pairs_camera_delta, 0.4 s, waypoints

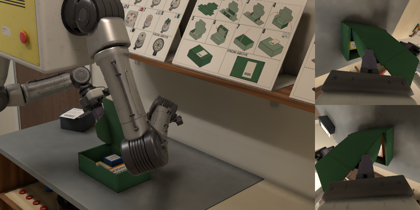R -50 110 1698, -39 55 74, 47 81 -36, 0. L -210 48 1863, 47 87 -13, 57 -42 -71, 0. Base. Camera 855, 1 -94 -34

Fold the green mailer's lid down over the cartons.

R: position x=-40 y=+38 z=-18 rotation rx=+0.0 ry=-1.1 rz=+0.0 | L: position x=-30 y=+38 z=-18 rotation rx=-0.4 ry=-0.7 rz=-0.1 grip=+1 | base forward=+0 left=+0 turn_left=+0.0
